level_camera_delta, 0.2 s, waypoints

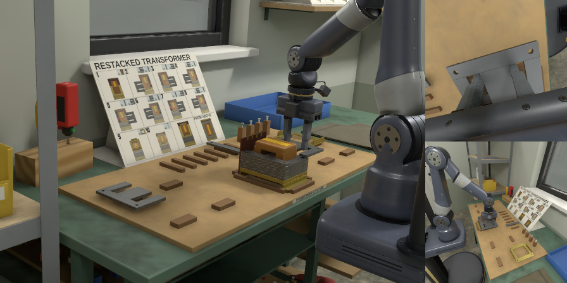R 242 404 1417, 0 100 -1, 77 0 -64, 44. Base. Camera 1375, 2 28 96, 100 -6 0

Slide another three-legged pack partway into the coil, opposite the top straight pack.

R496499499500500500490 B500500500
